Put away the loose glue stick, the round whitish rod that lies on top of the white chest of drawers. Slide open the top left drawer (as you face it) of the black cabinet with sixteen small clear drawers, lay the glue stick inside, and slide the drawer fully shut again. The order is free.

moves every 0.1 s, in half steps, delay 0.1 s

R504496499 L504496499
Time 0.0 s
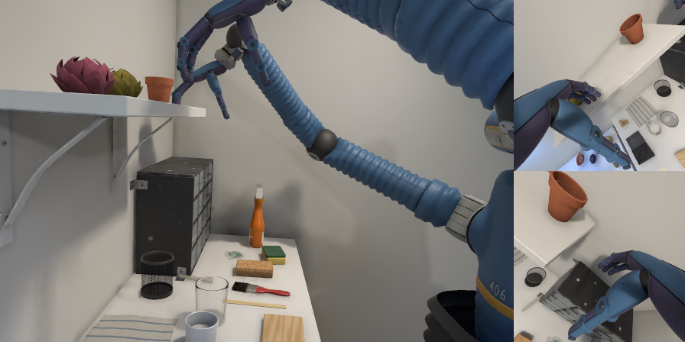C508 R466500514500600500400500502116t515473639i523611642m506611642r489611637e565519579 L490484422500600500600500498116t515527639i523389642m506389642r490388637e572491330

Lm500502500
Li497500500m499521499r500512501
L502498498i494500500m498554482r499551491
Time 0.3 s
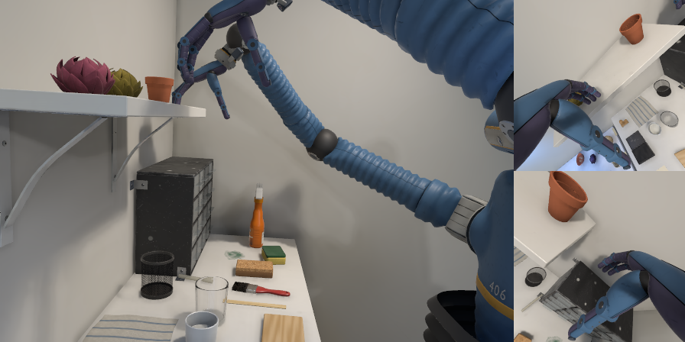C508 R466500514500600500400500502116t515473639i523611642m506611642r489611637e565519579 L490484422500600500600500498116t515527639i523389642m506389642r490388637e572491330

R502496498 Li493500500m500568458r500573464
Li495500500m502551443r502563437
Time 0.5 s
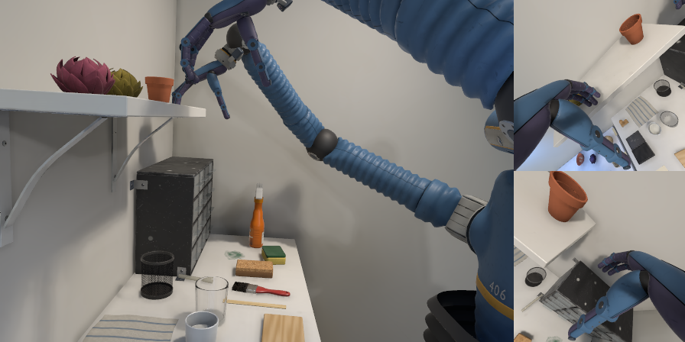C508 R466500514500600500400500502116t515473639i523611642m506611642r489611637e565519579 L490484422500600500600500498111t515527639i520389642m505414639r489407638e572491330

Lr502530444
L504496499r502506470
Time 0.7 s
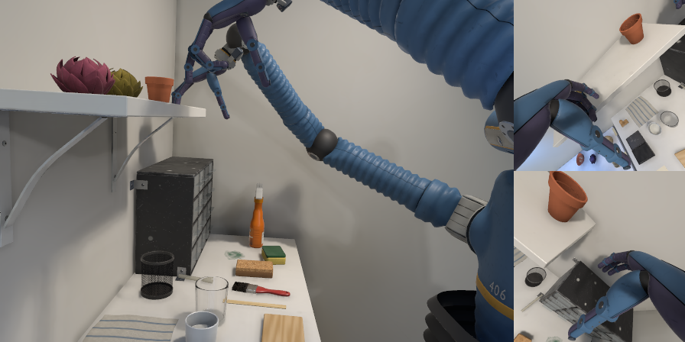C508 R466500514500600500400500502116t515473639i523611642m506611642r489611637e565519579 L490484422500600500600500498088t515527639i516389642m506460602r490463602e572491330

Lm500501494r501501492
Lt500499500i500501500r500500497
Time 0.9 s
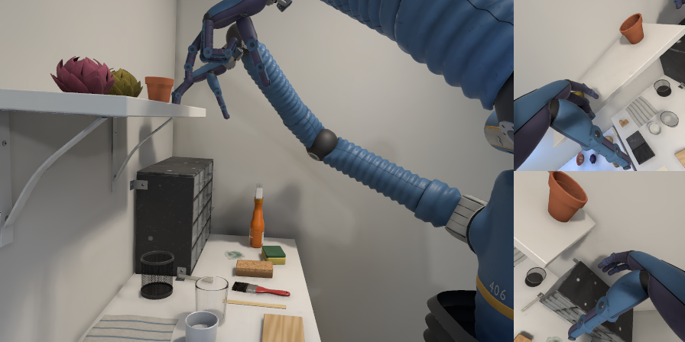C508 R466500514500600500400500502116t515473639i523611642m506611642r489611637e565519579 L490484422500600500600500498085t515527639i515389642m507465584r491469575e572491330

R502488508 L505498503498504502500t500496502i500504500
R499474525 L508502508497512505500t500493502i500508500r500499499
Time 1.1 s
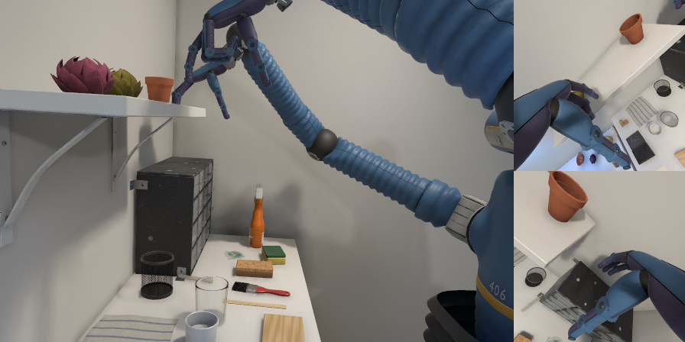C508 R466500514500600500400500502116t515473639i523611642m506611642r489611637e565519579 L490484422500600500600500498085t515527639i515389642m507465581r491469572e572491330

R497456542 L512506516494520508500t500490502i500510500
R496440556 L514510524490524510500t500489501i500510500
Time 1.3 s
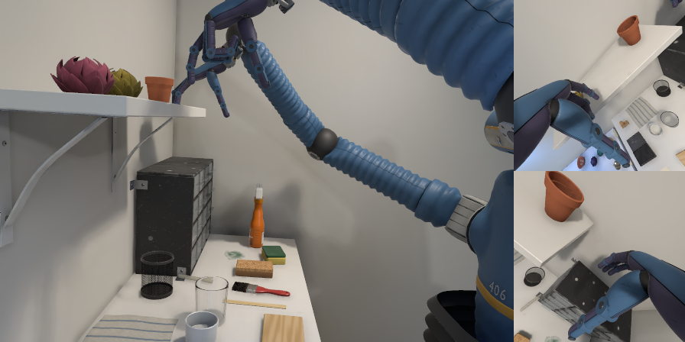C508 R466498516500600500400500502116t515473639i523611642m506611642r489611637e566518579 L491484423499600499600501494079t515524640i515393642m506465581r491469570e572491329

R495434561 L513512532489528513500t500491503i500510500
R495438561 L513516538489532515500t500488501i500510500
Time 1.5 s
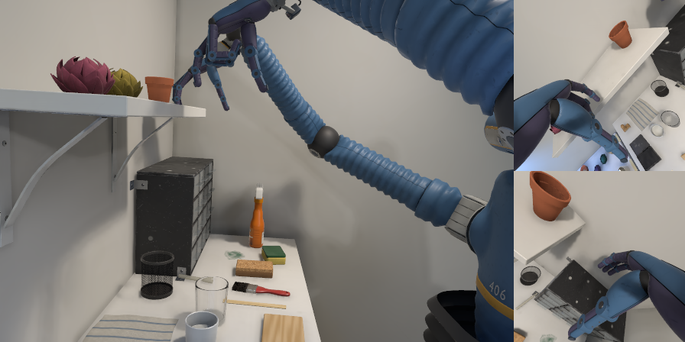C508 R465492522500600500400500502116t515473639i523611642m506611642r489611637e566516579 L491486425495600495599505486070t515518641i515400642m506465581r491469571e572492329

R495452548 L510520545489534515500i500511500e486516503
R497464533 L509524547489534513500i500505500
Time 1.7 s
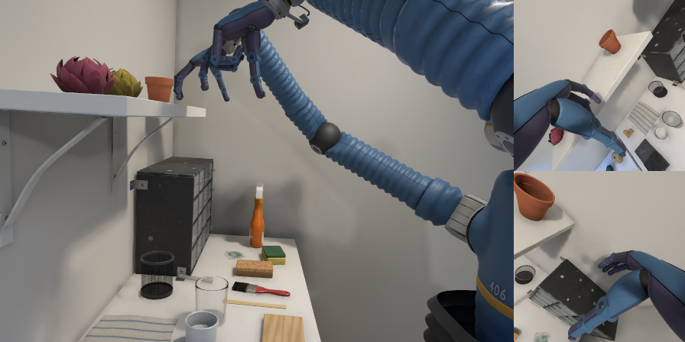C508 R464486529500600500400500502116t515473639i523611642m506611642r489611637e567513578 L492487429489599492596509474059t515510644i515407642m506465581r491469571e571493329

R500478518 L508524552489534513500i500505500
L506526554489534513500t500495498i500503500
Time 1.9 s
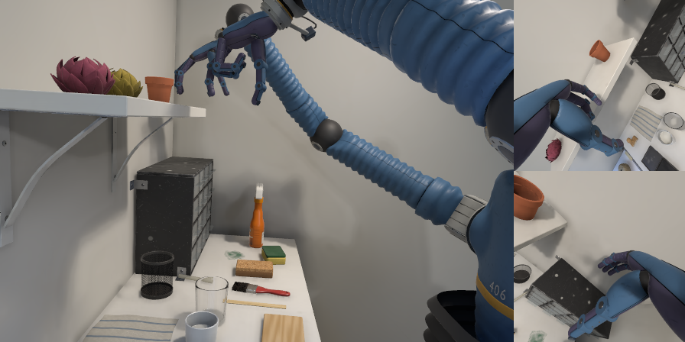C508 R464482533500600500400500502116t515473639i523611642m506611642r489611637e568510577 L493490434483598489592512462053t515507644i515412642m506465581r491469571e570494329

L506528560489534513500t500498502i500506500m500500499r500500499
R503494497 L502532565489534513500t500488503i500516498m500500496r500499497e474520522
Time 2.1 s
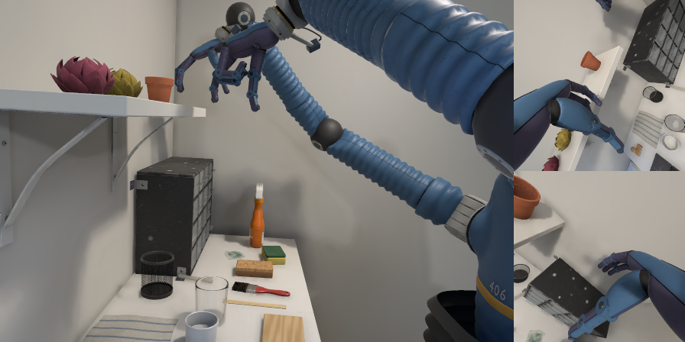C508 R463481534500600500400500502116t515473639i523611642m506611642r489611637e568510577 L493493440476596487585514450052t515506642i515414642m506465581r491469571e567496331

L501534569489534513500t500501499i499500500m500501500r500501500e474516529
L498536574489534513500t500503496i500496500m500500501r500500501e469522534
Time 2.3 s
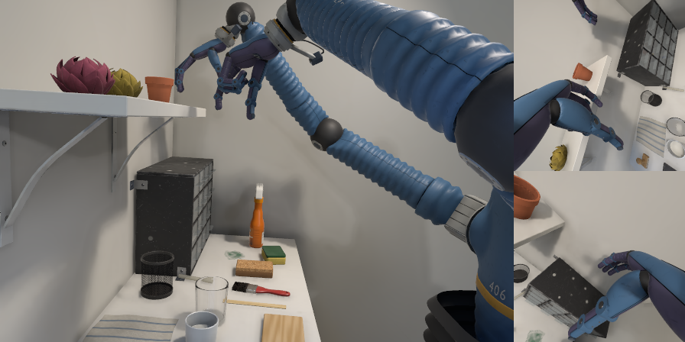C508 R463481534500600500400500502116t515473639i523611642m506611642r489611637e568510577 L493496445472595486580515442048t515504645i515417642m506465580r491468570e565498333

L495540579489534513500t500505497i500491501e464526541
Re500500498 L494544583489534513500t500500499e463528545
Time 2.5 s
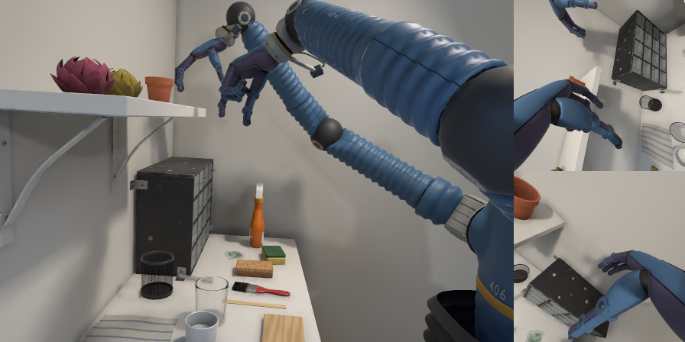C508 R464481534500600500400500502116t515473639i523611642m506611642r489611637e568510577 L492500455464592486569516429046t515503643i515419642m506466580r491469570e562499336

L491544588489534513500t500496501i500503500e461530552
L490546592489534513500t500488503i500513499m500500497r500500497e460530558
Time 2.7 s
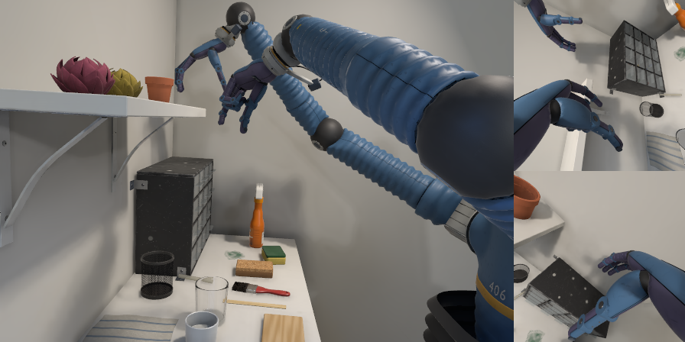C508 R463481534500600500400500502116t515473639i523611642m506611642r489611637e568509577 L491505464458590486559515421049t515505642i515416642m506466580r491468570e559501341

R503498497 L489548595488534511500t500499500i500499500m500500501r500501500e459532565
L488548593490532510500m500500501r500500501e462532566
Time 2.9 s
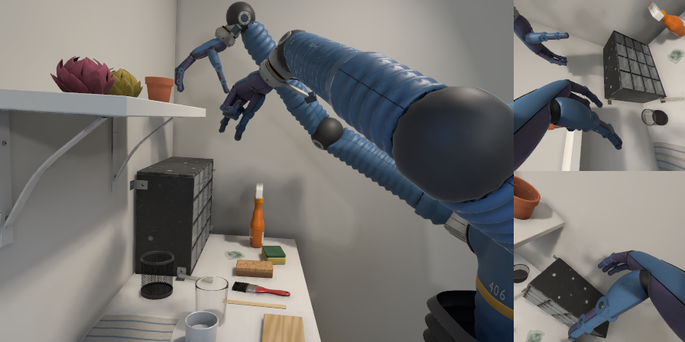C508 R463481534500600500400500502116t515473639i523611642m506611642r489611637e569509577 L489510474453587488548514413043t515500643i515420642m506465580r491468570e555504347

L488548593490532510500e463534570
L486548591490532510500e466536567
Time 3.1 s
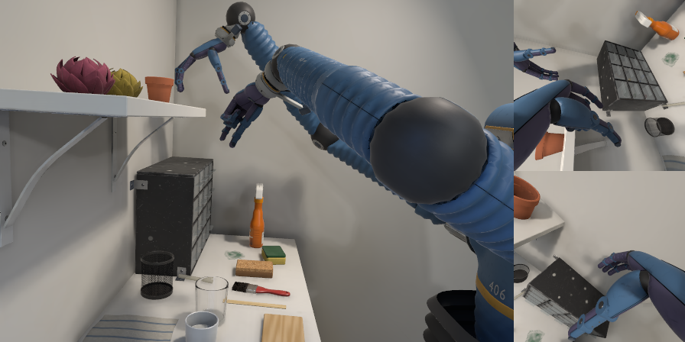C508 R463481534500600500400500502116t515473639i523611642m506611642r489611637e569509577 L487515485448585490537511408043t515500643i515418642m506465580r491469570e552506354

L485548587490530510500
L484550584490528510500
